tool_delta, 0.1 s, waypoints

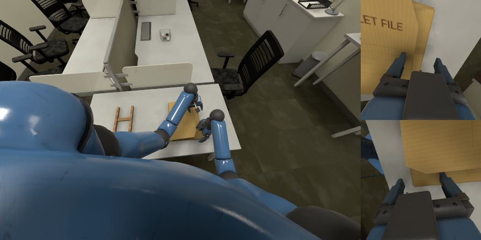R 132 767 299, -28 96 -8, -12 4 99, 94. L 110 728 473, 24 97 5, 97 -24 8, 76. Base. Camera 808, 0 88 47, 100 0 0

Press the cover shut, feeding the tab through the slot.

R497498504502500501501 L499498518504500500500 B500500500
